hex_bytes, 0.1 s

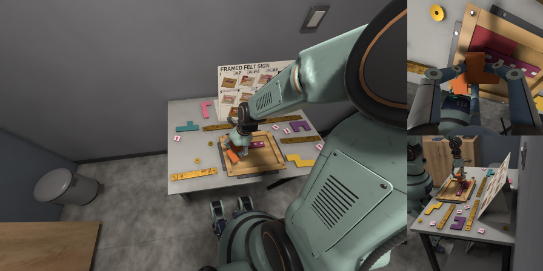R 153 581 296, -1 100 1, 100 1 -3, 41, tips 0 -27 146, 24 14 147, -27 15 147. Base. Camera 656, 0 85 53, 100 0 0

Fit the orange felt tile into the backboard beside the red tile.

7B186485480A7F592BCFE800800800800800800800800800800800800
